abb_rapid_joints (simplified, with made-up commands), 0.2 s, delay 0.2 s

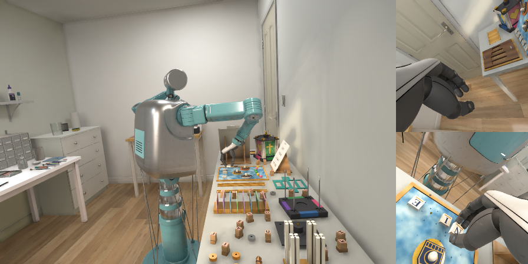R joints 105 43 -127 110 -54 50 89, 343 -161 57, 2 -2 -100, -66 75 -2, 21, tips 15 28 124, 21 64 125, 4 64 126. L joints 96 102 -58 129 97 -78 20, 360 399 334, 0 0 -100, -99 17 0, 20, tips 15 -29 124, 21 -64 125, 4 -64 125. Torso joints 296. Base. Camera -480 -1269 507, 48 86 -17, 86 -50 -8
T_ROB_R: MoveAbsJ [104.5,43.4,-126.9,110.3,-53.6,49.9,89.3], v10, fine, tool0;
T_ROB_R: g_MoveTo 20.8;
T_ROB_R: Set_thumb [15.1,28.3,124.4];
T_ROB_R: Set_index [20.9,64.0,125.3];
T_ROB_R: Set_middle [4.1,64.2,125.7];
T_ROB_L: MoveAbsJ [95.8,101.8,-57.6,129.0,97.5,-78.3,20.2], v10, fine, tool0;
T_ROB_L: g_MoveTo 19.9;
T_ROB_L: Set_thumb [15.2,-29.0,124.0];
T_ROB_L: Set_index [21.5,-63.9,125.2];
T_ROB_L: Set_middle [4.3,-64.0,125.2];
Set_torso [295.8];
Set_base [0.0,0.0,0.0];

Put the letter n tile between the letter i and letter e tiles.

T_ROB_R: MoveAbsJ [99.5,49.2,-125.6,118.2,-64.0,53.8,86.5], v200, fine, tool0;
T_ROB_R: g_MoveTo 6.4;
T_ROB_R: Set_thumb [15.2,32.8,123.5];
T_ROB_R: Set_index [20.8,61.5,125.3];
T_ROB_R: Set_middle [4.1,62.4,125.2];
T_ROB_L: MoveAbsJ [95.9,101.8,-57.4,128.9,97.6,-78.6,20.2], v10, fine, tool0;
T_ROB_L: g_MoveTo 20.0;
T_ROB_L: Set_thumb [15.1,-28.9,124.0];
T_ROB_L: Set_index [21.5,-64.3,125.2];
T_ROB_L: Set_middle [4.3,-64.5,125.3];
Set_torso [294.7];
Set_base [0.0,-0.2,0.0];
